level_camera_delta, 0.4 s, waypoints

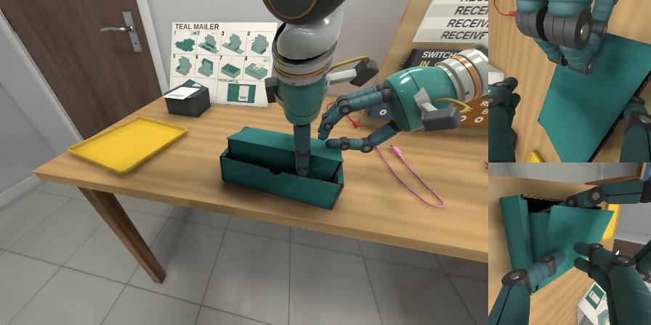R 153 160 279, -73 64 23, -63 -77 14, 10, tips 0 -14 145, 12 13 147, -12 13 147. L 97 160 295, 23 82 52, 1 53 -85, 126, tips 0 74 146, 12 -74 146, -12 -74 146. Base. Head 12 38. Camera 271, 0 62 79, 100 0 0

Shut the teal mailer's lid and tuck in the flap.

R497510490501505500510t500490503i500500500m500500500 L493480478503500500500t500496502i500500500m500500500 B500500500 E499500
